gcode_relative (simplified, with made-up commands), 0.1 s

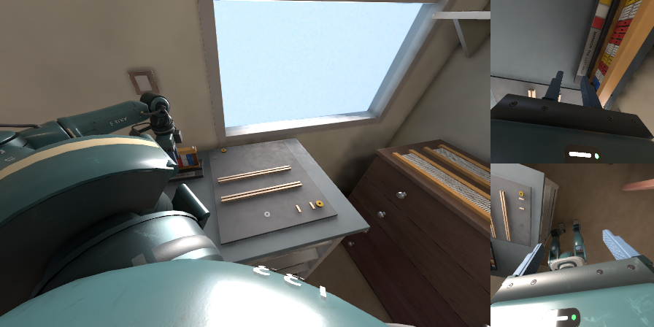R 390 -146 472, 0 0 -100, 0 -100 0, 110. L 212 584 147, -1 0 -100, 51 86 0, 34. Base. Head 47 42. Camera 86 61 548, 51 54 -67, 73 -68 0

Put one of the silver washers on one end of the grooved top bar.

T2 G91 G1 X9.3 Y-21.3 Z-5.4 A0.2 B0.1 C0.0 S34.1
